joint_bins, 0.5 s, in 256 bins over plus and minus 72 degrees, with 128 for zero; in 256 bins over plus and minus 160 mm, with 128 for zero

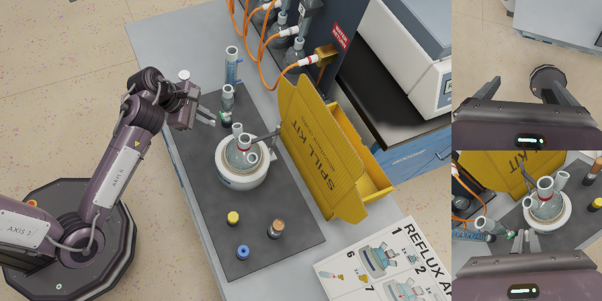R joints 27 23 -29 102 -29 -90 -80, 605 -185 159, 58 -28 -76, -62 -76 -19, 10. L joints -25 130 22 113 -67 29 135, 436 342 273, 0 0 -100, 0 -100 0, 110. Torso joints 722. Camera 390 -617 938, 24 39 -89, 87 -50 1

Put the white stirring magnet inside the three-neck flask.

150 171 90 143 141 155 134 0 128 128 128 128 128 128 128 255 127
